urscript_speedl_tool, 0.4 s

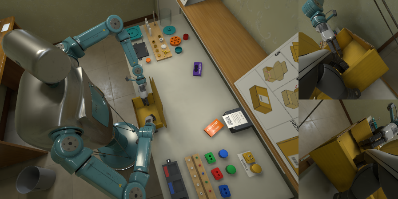R -88 972 313, 34 94 5, -27 5 96, 62, tips 15 8 125, 21 86 125, 4 85 125. L -153 961 490, 3 100 -8, -28 9 96, 42, tips 15 -19 124, 21 -75 125, 4 -78 125. Base. Camera 993, -11 88 45, 99 13 0

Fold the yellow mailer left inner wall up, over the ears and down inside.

speedl(in_tool([0.000, 0.000, 0.000, 0.00, 0.00, 0.00]), a=5) # right
rq_move(72) # right
set_thumb([0.000, 0.000, 0.000]) # right
set_index([0.000, 0.000, 0.000]) # right
set_middle([0.000, 0.000, 0.000]) # right
speedl(in_tool([-0.001, 0.009, 0.011, -0.25, 0.01, 0.00]), a=5) # left
rq_move(177) # left
set_thumb([0.000, -0.012, -0.002]) # left
set_index([0.000, 0.015, 0.000]) # left
set_middle([0.000, 0.012, 0.000]) # left
set_base([0.000, 0.000, 0.000])
